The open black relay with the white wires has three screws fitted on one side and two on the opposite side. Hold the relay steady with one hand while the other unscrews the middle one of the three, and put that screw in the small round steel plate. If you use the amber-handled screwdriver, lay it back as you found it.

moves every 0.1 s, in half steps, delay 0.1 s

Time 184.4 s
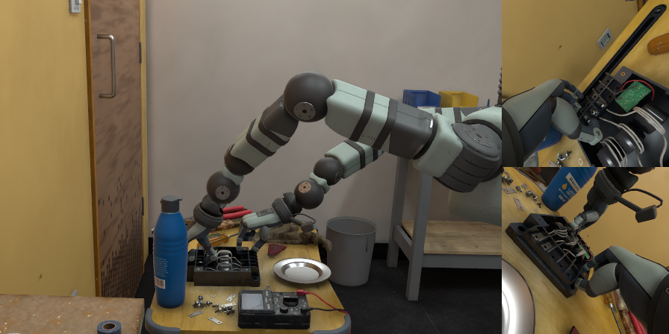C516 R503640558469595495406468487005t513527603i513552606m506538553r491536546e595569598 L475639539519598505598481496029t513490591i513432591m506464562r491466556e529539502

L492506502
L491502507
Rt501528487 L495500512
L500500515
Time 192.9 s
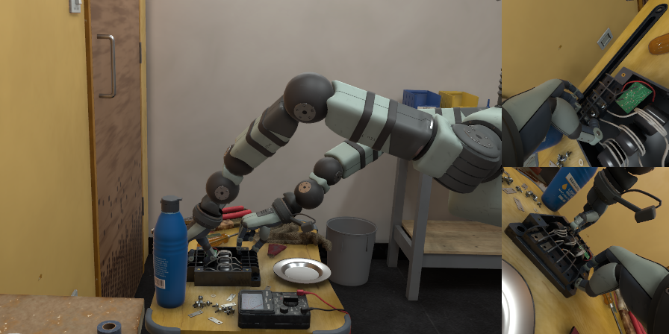C516 R503639558469595495406468487005t513527603i513552606m506538553r491536546e595569598 L474639539519598505598481496029t513490591i513432591m506464562r491466556e529539502

L493504506
L497500505
hold
L500500500
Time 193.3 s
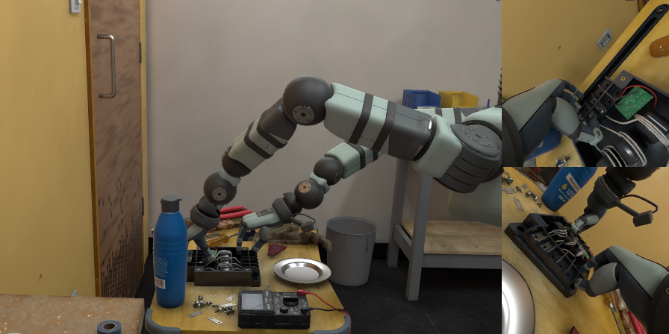C516 R503639558469595495406468487005t513527603i513552606m506538553r491536546e595570598 L473640540519598505598481496030t513490591i513432591m506464562r491466556e529541504

hold
hold
L500500506
L501500512
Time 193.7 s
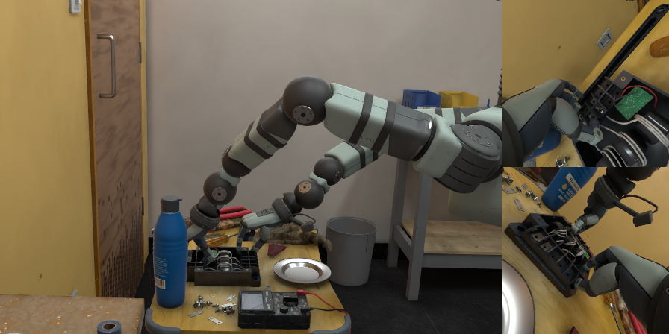C516 R503639558469595495406468487005t513527603i513552606m506538553r491536546e595570598 L473640540519598505598481496030t513490591i513432591m506464562r491466556e529541504

L508498508
Rt503527488 L515496500
L509498489
L497500480
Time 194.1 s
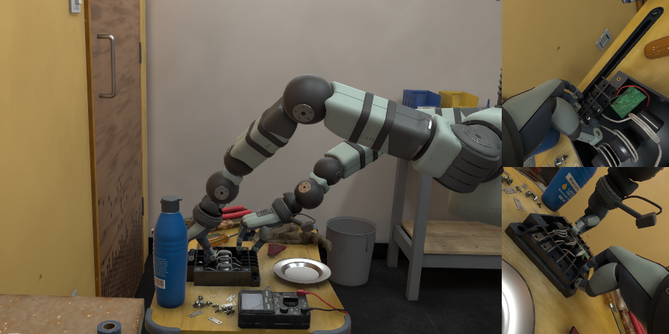C516 R503639558469595495406468487005t513527603i513552606m506538553r491536546e595569598 L475640541519598505598481496029t513490591i513432591m506464562r491466556e529540504

L490502488
L492500502
L496500514
L500498516
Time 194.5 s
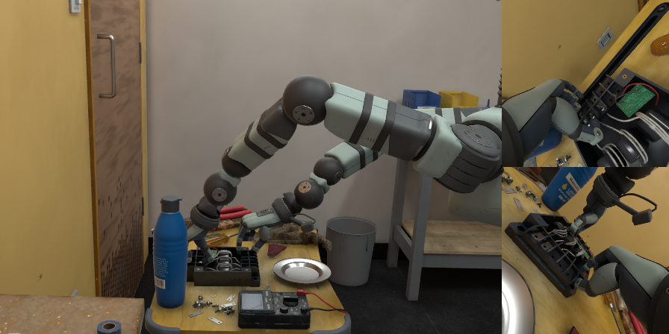C516 R503640558469595495406468487005t513527603i513552606m506538553r491536546e595570598 L473640540519598505598481496030t513490591i513432591m506464562r491466556e529540503

L509498510
L515496500
L507498490
L497500482
